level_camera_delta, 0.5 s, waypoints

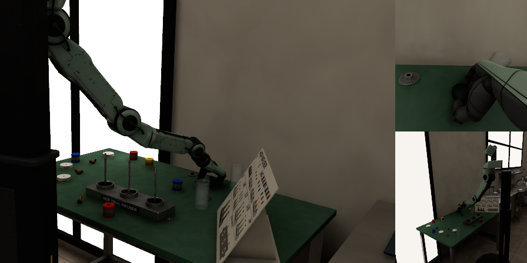R 87 659 1792, -13 94 31, 92 0 39, 30, tips 22 22 130, 22 90 131, 8 52 89, -13 48 79. Base. Camera 660, 1 23 97, 100 -5 0

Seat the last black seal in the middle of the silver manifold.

R500504500500500501498t500501499i500499499m500500496r500501496 B500500500
